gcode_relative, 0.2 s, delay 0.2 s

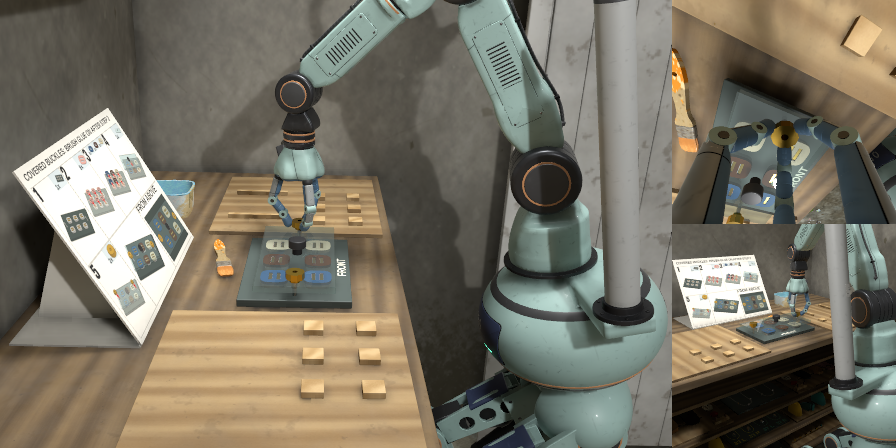R 397 -94 62, -1 0 -100, -100 9 1, 26, tips 0 -20 146, 19 11 146, -18 11 146. Base. Camera 361 1170 539, -3 -93 -36, -100 2 3

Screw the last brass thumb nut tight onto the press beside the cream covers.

G91 G1 X0.0 Y0.0 Z0.0 A0.5 B0.1 C21.6 S34.7
M100 (thumb) 0.0 -3.9 0.3
M100 (index) 3.5 2.7 0.4
M100 (middle) -3.9 2.2 0.5
